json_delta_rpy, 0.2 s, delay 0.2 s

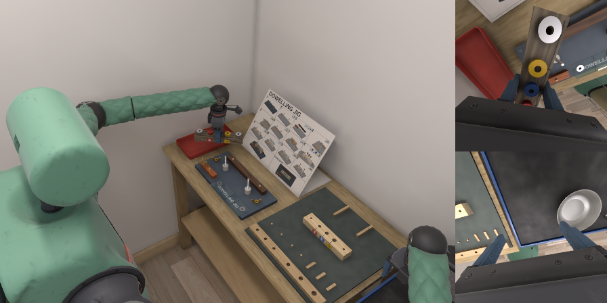R 811 -331 200, 0 0 -100, 0 -100 0, 110. L 763 594 147, 0 0 -100, -62 -78 0, 43. Camera 72 -575 1210, 41 65 -65, 85 -53 1

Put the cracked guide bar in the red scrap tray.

{"left": {"position": {"x": 2.0, "y": 32.2, "z": -4.7}, "rotation": {"roll": 0.1, "pitch": 0.0, "yaw": 10.5}, "grip": 0.30}}
